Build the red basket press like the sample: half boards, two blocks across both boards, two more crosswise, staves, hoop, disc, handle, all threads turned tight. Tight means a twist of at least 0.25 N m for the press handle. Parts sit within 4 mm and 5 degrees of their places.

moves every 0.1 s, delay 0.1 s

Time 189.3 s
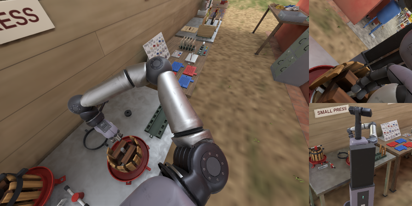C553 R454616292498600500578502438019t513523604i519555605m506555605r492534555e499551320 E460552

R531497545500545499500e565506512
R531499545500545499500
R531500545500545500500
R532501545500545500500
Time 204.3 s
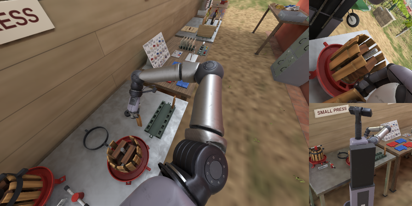C553 R470620319500600499475499403004t513531604i520547605m506547605r492535547e543556323 E460552

R453492466500458500500
R453493466500458500500
R456494465500460501500
R469499462500467501500
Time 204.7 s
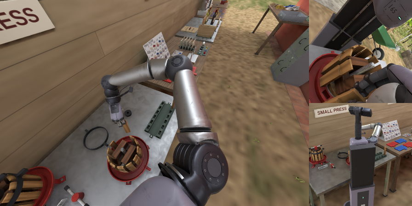C553 R454618308501600499527499404004t513531604i520547605m506547605r492535547e517552324 E460552

R484505461500476500500
R500510465500486500500
R508511472e497504500
R509508483
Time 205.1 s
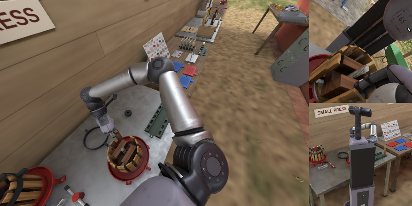C553 R449620295501600499553498415004t513531604i520547605m506547605r492535547e502551321 E460552

Rt501510497r499501500
hold
hold
R500499499
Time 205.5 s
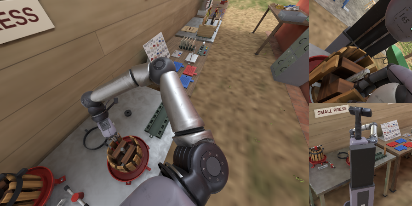C553 R450621292501600499553499415004t513531604i520547605m506547605r491536547e503552321 E460552

R502499498
R503499497
R502501498
R501503498
R500505499
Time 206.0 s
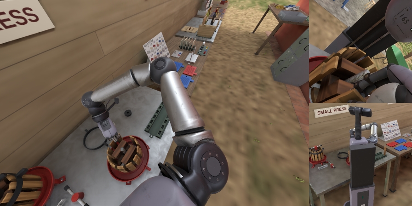C553 R451621292500600499553499415004t513531604i520547605m506547605r491536547e503552322 E460552

R500506499
R500506499
R499506498
R499506498
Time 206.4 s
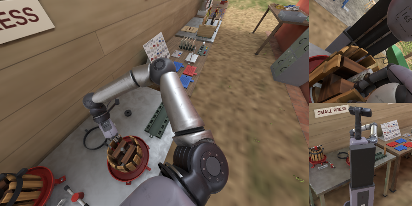C553 R451623292501600499553498415004t513531604i520547605m506547605r491536547e503553322 E460552

R498506498
R498506499
R499506499
R499506498
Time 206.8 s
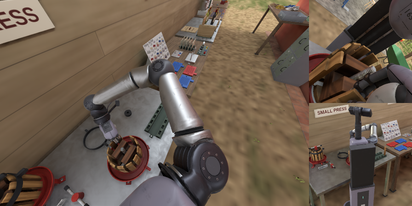C553 R451626292501600499553499415004t513531604i520547605m506547605r491536547e502554322 E460552

hold
hold
hold
R500500499t500509497i500495499
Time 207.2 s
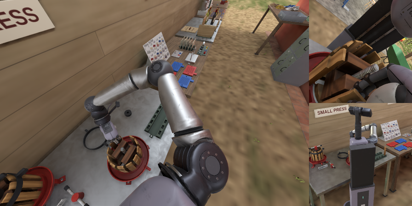C553 R450628292501600499553499415004t513531604i520547605m506547605r491536547e501555322 E460552

Rt500504499i500498499m500498499
Rt500499500i499500500m500501500
Rt500498500i500502500m500502500
Rt500497500i500503500m500503500
R500497499t500497500i500504500m500504500
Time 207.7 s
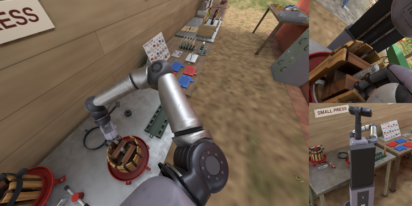C553 R450628292501600499553499415007t512529605i520548606m506549605r491536547e501555322 E460552

R502486501500502500500t500495500i500506500m500505500r500499503
R506473505500506500500m500504500r500499504
R519467518500519500500r500499504
R533470531501532500500r501499505
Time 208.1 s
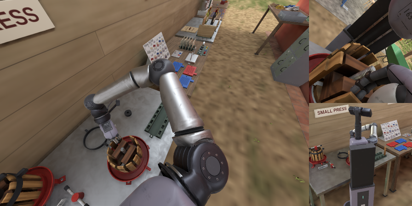C553 R451624292501600498551498414017t512524605i520553605m506554605r491535549e504553322 E460552

R544479540500541500500i500501500
R549487544500544500500r500499504
R550493545500544500500e585514494
R549497545500544499500e583522487
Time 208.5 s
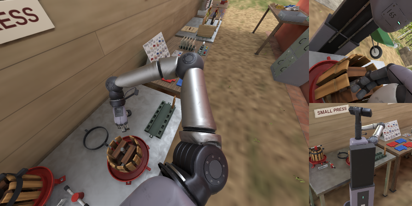C553 R464615305500600499510499400019t512523604i520555605m506555605r492534554e529550324 E460552

R549500545500544499500
R549502545500544499500
R549504545500544499500
R549507545500544499500
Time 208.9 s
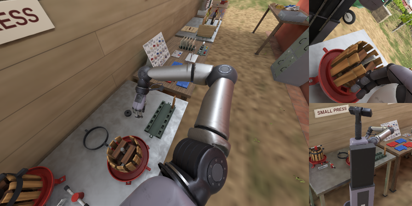C553 R482615322499600499457499410019t512523604i520555605m506555605r491534555e556559318 E460552

R548509545501545499500
R548511546501545499500
R548513546501545499500
R548515546500544499500
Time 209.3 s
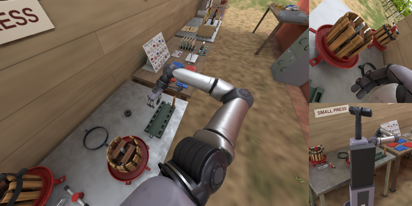C553 R501619340499600500413499452019t512523604i520555605m506555605r491534555e576580304 E460552

R548516545500544499500
R548516546500544499500
R549516546501545499500
R547517545501543499500
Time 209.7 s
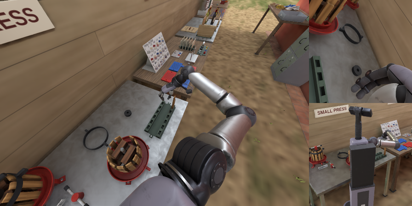C553 R516624354499600499400499497019t512523604i520555605m506555605r491534555e579588297 E460552

R538524536501535499500
R527531527501526499500
R515536515501514499500
R506533507501506499500t500504500i500495500m500496500
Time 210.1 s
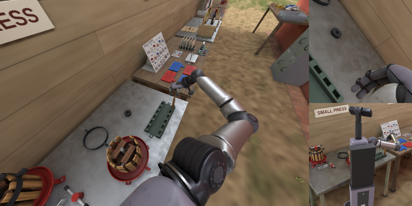C553 R530632368499600499409500541019t512523604i520555605m506555605r491534555e581591293 E460552

R501522501t500505500m500495500
R499511500t500505500i500494500
Rt500505500i500494500m500495500
Rt500505500i500494500m500495500
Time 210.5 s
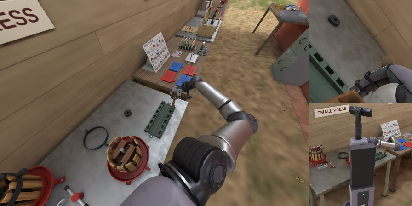C553 R532641370500600500411500546010t512528605i520550606m506550605r491534555e581592293 E460552

Rt500505500i500494500m500495500
Rt500502499i499498499m499499499
R499499499t501507497i499497498m499498498r500500499
Rt502512495i498495497m499496497r500500497
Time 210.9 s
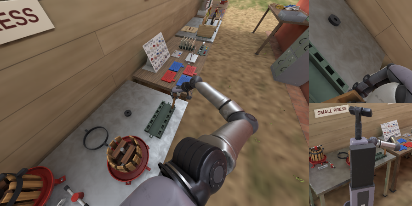C553 R532641370500600500411500546006t512529605i520546606m505547605r491534555e581591293 E460552

Rt502513496
Ri499494498
Rt501511496r500500498
R499497499r500500498
